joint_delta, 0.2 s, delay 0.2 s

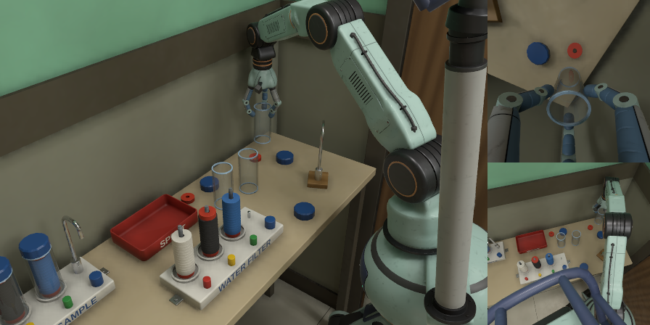R joints 42 37 71 7 65 -23, 434 -404 968, 0 0 -100, 93 -37 0, 52, tips 0 -34 147, 29 17 146, -30 17 146. Torso joints 243. Base. Camera 66 868 1619, 27 -80 -54, -95 -31 -2

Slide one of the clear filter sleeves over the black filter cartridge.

R458390568492539548485t500516495i481489493m520489492
